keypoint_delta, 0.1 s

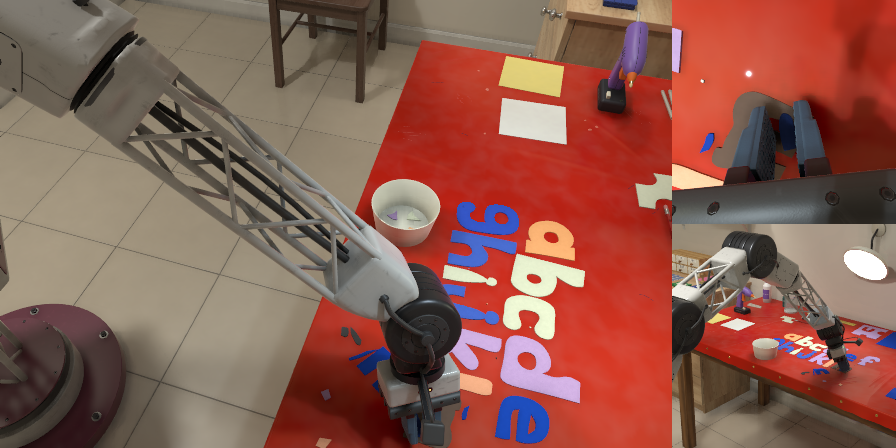R 111 736 263, 10 91 -40, -97 0 -24, 19. Camera 1507, 0 76 65, 100 0 0

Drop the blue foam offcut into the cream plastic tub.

R500504500503500501494500499
